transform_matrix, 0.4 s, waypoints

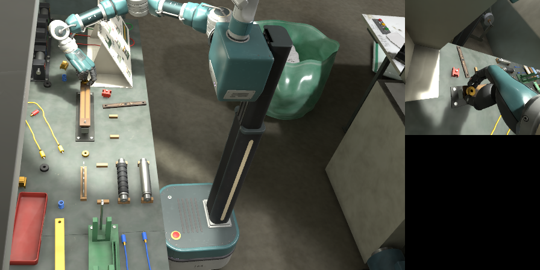R 542 -222 96, 0 0 -100, -82 58 1, 24, tips 15 27 124, 24 66 126, 6 68 126, -10 43 56, -22 42 51. Base. Camera 573 1260 1389, -25 -65 -72, -97 18 18
matrix: -0.578 -0.816 -0.004 0.542 -0.816 0.578 0.004 -0.222 -0.001 0.005 -1.000 0.096; gripper: 0.024; thumb: 0.015 0.027 0.124; index: 0.024 0.066 0.126; middle: 0.006 0.068 0.126; ring: -0.010 0.043 0.056; little: -0.022 0.042 0.051
base: 0.000 0.000 0.000

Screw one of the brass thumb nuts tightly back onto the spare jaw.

matrix: 0.213 -0.977 -0.004 0.544 -0.977 -0.213 -0.003 -0.220 0.002 0.004 -1.000 0.096; gripper: 0.033; thumb: 0.015 0.024 0.124; index: 0.024 0.071 0.125; middle: 0.006 0.072 0.125; ring: -0.010 0.041 0.063; little: -0.021 0.039 0.058
